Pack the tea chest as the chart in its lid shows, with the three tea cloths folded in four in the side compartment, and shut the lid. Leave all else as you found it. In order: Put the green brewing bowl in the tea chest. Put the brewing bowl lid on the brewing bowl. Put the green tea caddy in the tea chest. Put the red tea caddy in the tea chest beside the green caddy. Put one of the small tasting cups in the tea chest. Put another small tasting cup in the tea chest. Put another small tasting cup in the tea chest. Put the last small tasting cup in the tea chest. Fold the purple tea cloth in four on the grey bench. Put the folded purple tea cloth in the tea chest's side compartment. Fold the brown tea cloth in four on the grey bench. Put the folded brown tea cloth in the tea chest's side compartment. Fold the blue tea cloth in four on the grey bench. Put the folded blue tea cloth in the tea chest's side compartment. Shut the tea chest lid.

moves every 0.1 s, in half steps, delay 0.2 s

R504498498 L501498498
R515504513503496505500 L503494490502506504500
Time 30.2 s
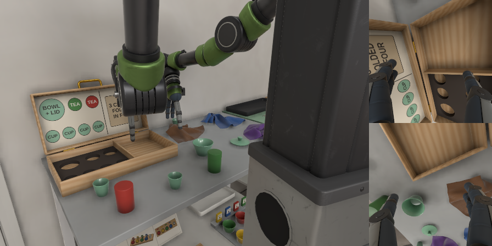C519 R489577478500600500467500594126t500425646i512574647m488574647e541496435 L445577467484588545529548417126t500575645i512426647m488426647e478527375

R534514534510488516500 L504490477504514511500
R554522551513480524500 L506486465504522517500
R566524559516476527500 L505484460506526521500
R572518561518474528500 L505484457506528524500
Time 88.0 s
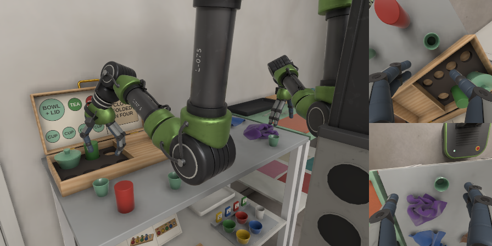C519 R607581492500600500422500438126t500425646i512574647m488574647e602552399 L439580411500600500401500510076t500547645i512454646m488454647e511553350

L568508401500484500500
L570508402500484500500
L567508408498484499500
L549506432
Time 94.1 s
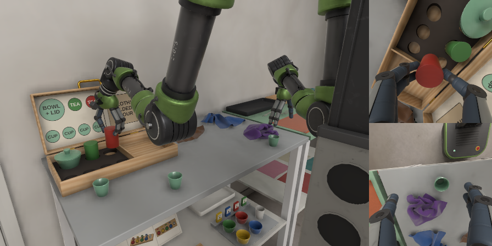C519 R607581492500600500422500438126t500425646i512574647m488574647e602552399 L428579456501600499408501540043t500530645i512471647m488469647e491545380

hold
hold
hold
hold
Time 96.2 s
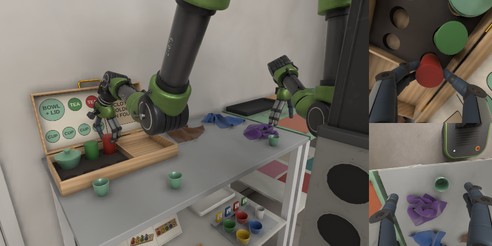C519 R607581492500600500422500438126t500425646i512574647m488574647e602552399 L423591464500600500411500545043t500530645i512471647m488469647e488542384

L501512498
L501512498
L501512498
L501498498
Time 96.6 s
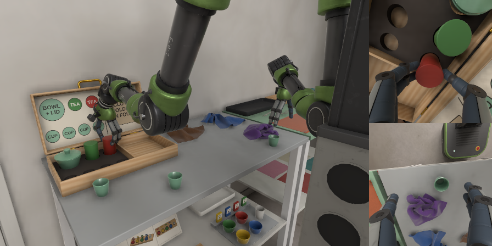C519 R607581492500600500422500438126t500425646i512574647m488574647e602552399 L423593464500600500411500545043t500530645i512471647m488469647e488542384

hold
hold
hold
hold
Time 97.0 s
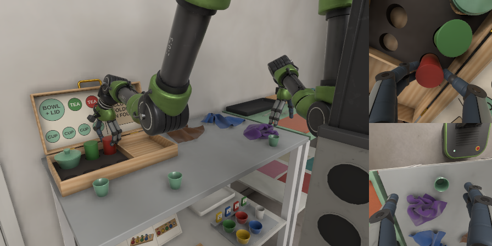C519 R607581492500600500422500438126t500425646i512574647m488574647e602552399 L423593463500600500411500545043t500530645i512471646m488469646e488542384

hold
Lt500491498i500508498m500509498
Lt500497500i500503500m500503500
Lt500501500i500499500m500499500
L503498499t500502500i500498500m500498500
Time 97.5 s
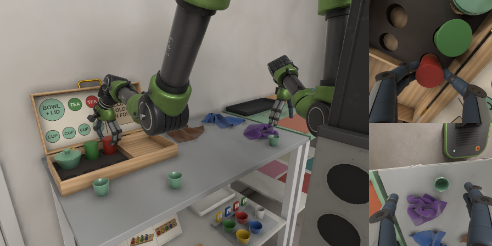C519 R607581492500600500422500438126t500425646i512574647m488574647e602552399 L423593464500600500411500545044t500531645i512471646m488469647e488542384

Lt500503500i500496500m500497500
Lt500504500i500496500m500496500
Lt500509500i500490500m500492500
hold
hold
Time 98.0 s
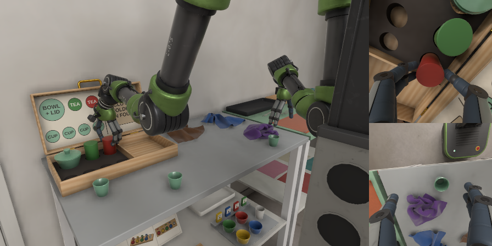C519 R607581492500600500422500438126t500425646i512574647m488574647e602552399 L423593464500600500411500545050t500534645i512468647m488466647e488542384

hold
Li500499500
Lm500499500
hold
hold
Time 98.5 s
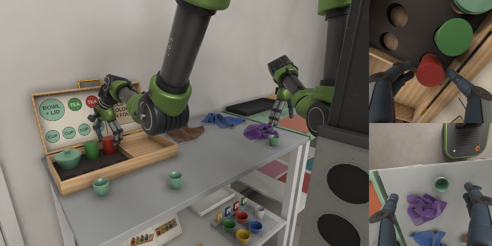C519 R607581492500600500422500438126t500425646i512574647m488574647e602552399 L423593464500600500411500545065t500542645i512459647m488460647e488542384

L502462494
L503430488498500499500
L511418462498494499500
L519432434499486497500
L526458408501480498500
L529480393500476500500
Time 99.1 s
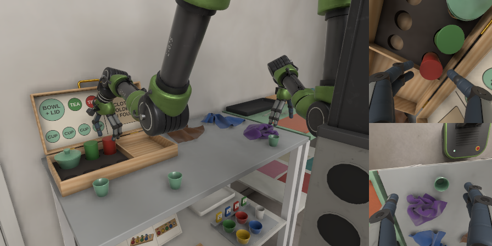C519 R607581492500600500422500438126t500425646i512574647m488574647e602552399 L423585462500600500410500544065t500542645i512459647m488459647e488542384

L529496385498474499500
L527506384498472499500
L526514383498472499500
L524518385498472499500
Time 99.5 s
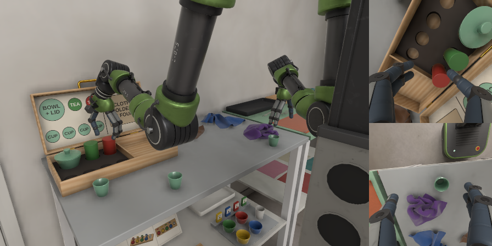C519 R607581492500600500422500438126t500425646i512574647m488574647e602552399 L428580444500600500405500531065t500542645i512459647m488459647e496549371

L523522384498472499500
L522522385500474500500
L520522384500474500500
L520522384500474500500
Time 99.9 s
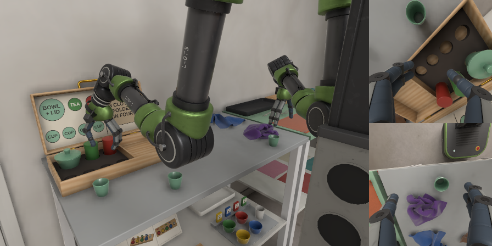C519 R607581492500600500422500438126t500425646i512574647m488574647e602552399 L431583428501600500402501518065t500542645i512459647m488459647e502551361

L523524384498472499500
L521522390497474501500
L516516420497480501500
hold
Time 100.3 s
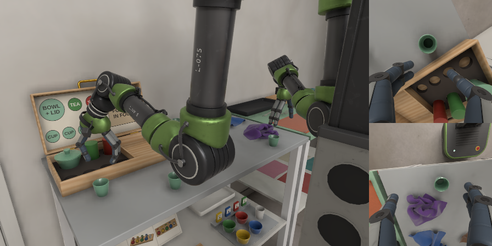C519 R607581492500600500422500438126t500425646i512574647m488574647e602552399 L435587407501600501400501501065t500542645i512459647m488459647e513553348

hold
hold
L501500498500500500500
hold
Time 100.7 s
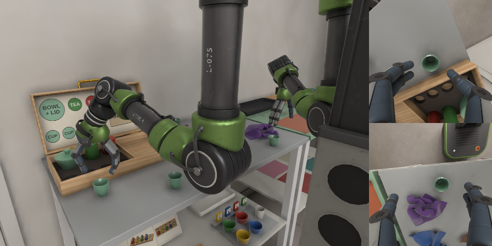C519 R607581492500600500422500438126t500425646i512574647m488574647e602552399 L436589400500600500400500495065t500542645i512459647m488459647e516553345

L501512498
L501534498
L499556497
L499570497
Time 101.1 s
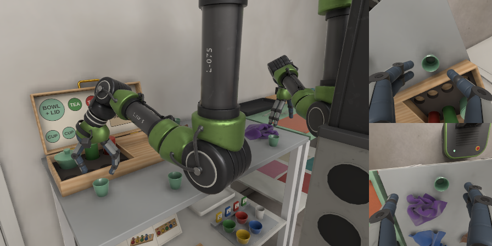C519 R607581492500600500422500438126t500425646i512574647m488574647e602552399 L436589400500600500400500495065t500542645i512459647m488459647e516553345

L499562497
L502540497
hold
hold
